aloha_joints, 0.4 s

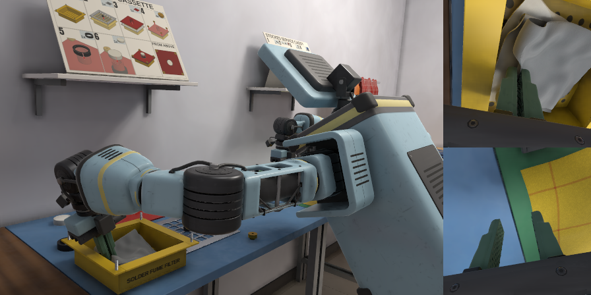R joints 131 48 -89 117 -83 94 -111, 459 -203 83, 0 -1 -100, 0 -100 1, 35. L joints 107 94 -73 86 109 -92 -7, 391 592 45, 0 -31 -95, 0 -95 31, 3. Torso joints 302. Base. Camera -293 997 410, 66 -74 -15, -74 -67 4
[1.863, 1.634, -1.277, 1.499, 1.902, -1.613, -0.124, 0.03, 2.288, 0.831, -1.552, 2.040, -1.442, 1.645, -1.929, 0.32, 0.302, 0.000, 0.000, 0.000]

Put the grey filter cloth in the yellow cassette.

[1.861, 1.637, -1.277, 1.507, 1.903, -1.607, -0.111, 0.12, 2.288, 0.831, -1.552, 2.041, -1.442, 1.645, -1.929, 0.32, 0.302, 0.000, 0.000, 0.000]
